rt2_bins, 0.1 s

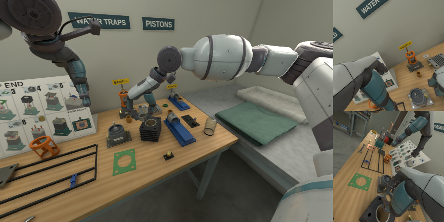R 643 -192 132, 1 0 -100, 53 85 0, 30, tips 22 32 153, 30 82 154, 6 82 155. L 717 -21 251, 0 0 -100, -100 0 0, 119, tips 22 14 152, 30 -130 154, 6 -130 154. Base. Camera 254 -50 417, 69 -48 -55, -57 -82 0

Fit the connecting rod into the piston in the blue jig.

0 114 117 128 128 127 130 223 128 128 128 128 128 128 128 128 128 128 128 128 128 128 128 0 128 128 128 128 128 128 128 128 128 128 128 128
